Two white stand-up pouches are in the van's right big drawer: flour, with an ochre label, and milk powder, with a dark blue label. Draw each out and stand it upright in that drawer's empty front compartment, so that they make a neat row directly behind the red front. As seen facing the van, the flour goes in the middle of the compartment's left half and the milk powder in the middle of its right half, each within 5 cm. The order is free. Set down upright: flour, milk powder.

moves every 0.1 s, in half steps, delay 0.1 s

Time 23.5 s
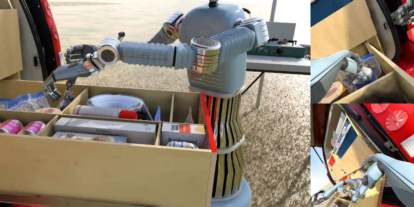C519 R435562560519510402403489480108t516523626i525655627m507655627r489656622l472656603e501572675 L428587502497598519599505491029t516434627i525389627m506388627r489387622l472384606e541544491

L500516500
hold
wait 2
Lt500498500i500502500m500503500r500502500l500503500
Lt500496502i500505500m500505500r500505500l500506500
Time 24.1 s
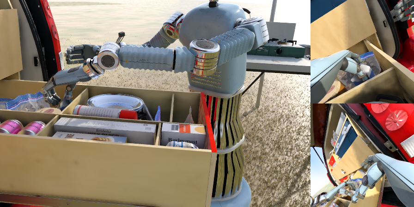C519 R435562560519510402403489480108t516523626i525655627m507655627r489656622l472656603e501572675 L428589502497598518599505491030t516434627i525388627m506387627r489387622l472384606e541546492

Lt500495501m500505500
Lt500494499i500505500m500505500r500505500l500506500
Lt500495498i500505500m500505500r500505500l500506500
Li500505500m500505500r500505500l500506500
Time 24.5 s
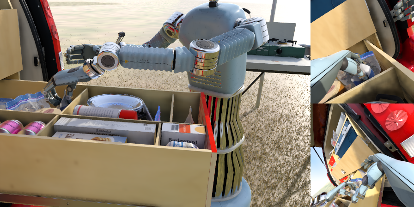C519 R435562560519510402403489480108t516523626i525655627m507655627r489656622l472656603e501572675 L428590502497598518599505491020t516430627i525392628m506393628r489392623l472391606e541546492

Lt500498500i500505500m500505500r500505500l501506500
Lt500502501i500506499m500506499r500505500l501506500
Lm500506499r500505500l500505500
Li500506500m500506500r500505500l500505500
